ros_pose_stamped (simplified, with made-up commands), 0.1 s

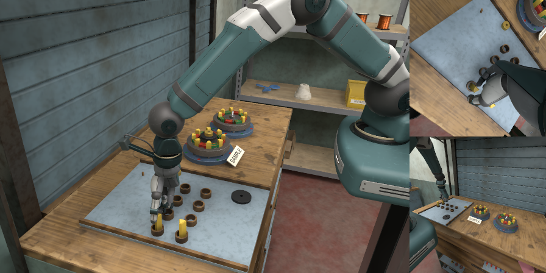R 537 315 58, -2 60 -80, 2 -80 -60, 10, tips 15 26 125, 18 60 108, 7 44 74. Base. Camera 270 846 571, 25 -85 -46, -95 -30 3
pose: {position: {x: 0.5367, y: 0.3146, z: 0.0580}, orientation: {x: -0.948, y: -0.011, z: 0.004, w: 0.317}}
gripper: {position: 0.0103}
thumb: {thumb_x: 0.0152, thumb_y: 0.0264, thumb_z: 0.1246}
index: {index_x: 0.0181, index_y: 0.0599, index_z: 0.1080}
middle: {middle_x: 0.0065, middle_y: 0.0435, middle_z: 0.0745}
base: {forward: 0.0000, left: 0.0000, turn_left: 0.000}

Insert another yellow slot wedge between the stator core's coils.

pose: {position: {x: 0.5363, y: 0.3173, z: 0.0516}, orientation: {x: -0.948, y: -0.011, z: 0.003, w: 0.317}}
gripper: {position: 0.0105}
thumb: {thumb_x: 0.0150, thumb_y: 0.0262, thumb_z: 0.1244}
index: {index_x: 0.0180, index_y: 0.0603, index_z: 0.1080}
middle: {middle_x: 0.0069, middle_y: 0.0435, middle_z: 0.0741}
base: {forward: 0.0001, left: 0.0000, turn_left: 0.000}
